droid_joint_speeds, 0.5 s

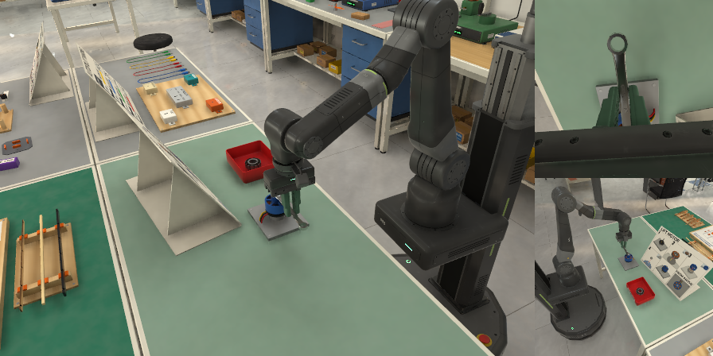R joints -10 26 86 0 70 99, 515 13 97, -2 0 -100, 100 1 -2, 12. Torso joints 307. Camera 835 759 749, -28 -78 -56, -92 38 -7

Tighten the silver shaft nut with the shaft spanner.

[0.02, 0.07, -0.10, -0.01, 0.04, 0.33, 1.00, 0.000]
